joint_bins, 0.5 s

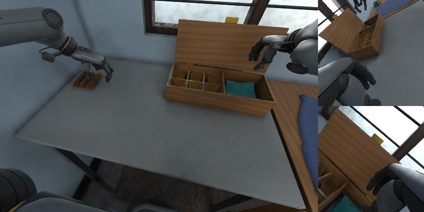R joints 95 86 -95 112 64 -39 56, 671 -250 215, 23 5 -97, 96 15 23, 31, tips 17 23 123, 26 71 125, 6 71 125, -13 40 67. L joints 108 102 -109 109 133 -54 -47, 525 336 154, -1 0 -100, -52 86 1, 31, tips 17 -23 123, 26 -70 125, 6 -70 125, -13 -41 67. Torso joints 536. Base. Head 12 49. Camera 127 15 509, 65 13 -75, 20 -98 0

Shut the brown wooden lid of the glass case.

146 109 130 116 116 112 154 92 128 127 128 128 129 128 128 128 128 128 128 128 129 128 128 128 128 127 129 81 128 128 128 128 128 128 128 128 128 128 128 128 127 128 128 128 128 128
